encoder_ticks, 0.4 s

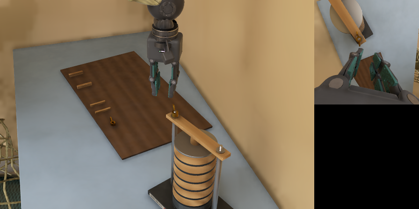R joints 149 15 1 95 -17 -55 108, 768 -344 332, 0 0 -100, -96 26 0, 30. Torso joints 603. Base. Camera 693 -1276 942, 5 81 -58, 100 -6 0
3747,2219,2061,3134,1858,1427,3281,30,603,0,0,2048

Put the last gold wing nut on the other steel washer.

3744,2199,2110,3244,1825,1518,3246,30,603,0,0,2048
